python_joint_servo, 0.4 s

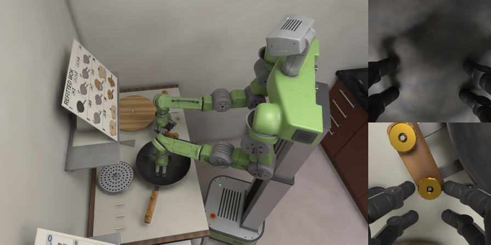R joints -19 8 64 24 40 -118 -12, 553 -33 102, 0 0 -100, 32 95 0, 29, tips 19 -23 147, 18 22 146, -18 21 146, -18 -21 146. L joints -4 -20 87 17 31 -100 133, 491 166 30, 1 0 -100, 13 -99 0, 70, tips 18 43 147, 18 -43 146, -18 -43 146, -18 43 146. Torso joints 777. Base. Camera 200 825 1327, 16 -61 -78, -96 -29 2
right.servo_j([-0.336, 0.140, 1.110, 0.424, 0.695, -2.063, -0.216])
right.gripper.move(0.029)
right.move_thumb(0.019, -0.023, 0.147)
right.move_index(0.018, 0.022, 0.146)
right.move_middle(-0.018, 0.021, 0.146)
right.move_ring(-0.018, -0.021, 0.146)
left.servo_j([-0.076, -0.349, 1.518, 0.288, 0.536, -1.746, 2.314])
left.gripper.move(0.070)
left.move_thumb(0.018, 0.043, 0.147)
left.move_index(0.018, -0.043, 0.146)
left.move_middle(-0.018, -0.043, 0.146)
left.move_ring(-0.018, 0.043, 0.146)
torso.move(0.777)
base.move(0.000, 0.000, 0.000)

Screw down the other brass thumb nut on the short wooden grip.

right.servo_j([-0.358, 0.176, 1.024, 0.501, 0.719, -2.105, -0.857])
right.gripper.move(0.011)
right.move_thumb(0.018, -0.013, 0.147)
right.move_index(0.018, 0.015, 0.146)
right.move_middle(-0.018, 0.015, 0.146)
right.move_ring(-0.018, -0.015, 0.146)
left.servo_j([-0.076, -0.352, 1.492, 0.291, 0.522, -1.717, 2.302])
left.move_middle(-0.018, -0.047, 0.147)
left.move_ring(-0.018, 0.047, 0.148)
torso.move(0.776)
